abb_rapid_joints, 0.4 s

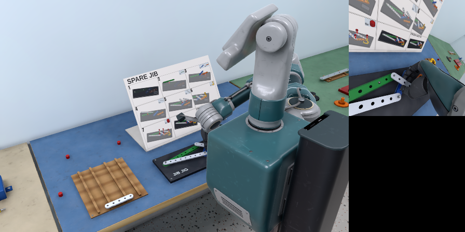R joints 91 56 -116 129 46 -96 134, 433 -230 832, 1 0 -100, 58 -81 0, 14, tips 15 32 124, 24 61 125, 7 61 125, -10 41 59, -21 41 53. Torso joints 647. Base. Camera -286 535 1615, 65 -54 -53, -65 -76 -2
MoveAbsJ [90.9,55.7,-116.3,129.1,45.8,-95.7,134.1], vmax, fine, tool0;
g_MoveTo 14.3;
Set_thumb [15.2,32.1,124.3];
Set_index [23.6,61.4,125.5];
Set_middle [6.8,61.5,125.1];
Set_ring [-9.5,41.2,59.0];
Set_little [-21.4,40.7,53.3];
Set_torso [647.3];
Set_base [0.0,0.0,0.0];

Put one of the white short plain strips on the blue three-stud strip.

g_MoveTo 20.0;
Set_thumb [15.1,28.6,124.6];
Set_index [23.8,65.0,125.9];
Set_middle [6.9,64.9,125.6];
Set_ring [-9.5,41.3,58.9];
Set_little [-21.2,40.8,53.2];
Set_base [0.1,-0.1,0.0];
